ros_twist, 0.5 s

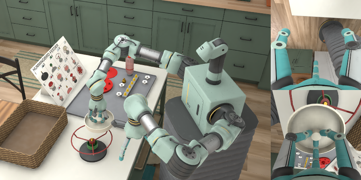R 523 -219 172, -1 0 -100, 63 -78 0, 24, tips 0 -20 146, 18 10 145, -17 10 146. L 430 143 324, 0 0 -100, 0 -100 0, 142, tips 0 82 147, 71 -41 147, -71 -41 147. Base. Camera 690 1013 1362, -22 -75 -63, -96 27 1

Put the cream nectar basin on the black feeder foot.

right_twist: {linear: {x: 0.083, y: 0.094, z: -0.059}, angular: {x: 0.00, y: 0.00, z: 1.00}}
right_gripper: {position: 0.009}
right_thumb: {thumb_x: 0.000, thumb_y: 0.000, thumb_z: 0.000}
right_index: {index_x: 0.000, index_y: 0.000, index_z: 0.000}
right_middle: {middle_x: 0.000, middle_y: 0.000, middle_z: 0.000}
left_twist: {linear: {x: 0.000, y: 0.002, z: 0.000}, angular: {x: 0.00, y: 0.00, z: 0.00}}
left_gripper: {position: 0.142}
left_thumb: {thumb_x: 0.000, thumb_y: 0.000, thumb_z: 0.000}
left_index: {index_x: 0.000, index_y: 0.000, index_z: 0.000}
left_middle: {middle_x: 0.000, middle_y: 0.000, middle_z: 0.000}
cmd_vel: {linear: {x: 0.000, y: 0.000}, angular: {z: 0.000}}
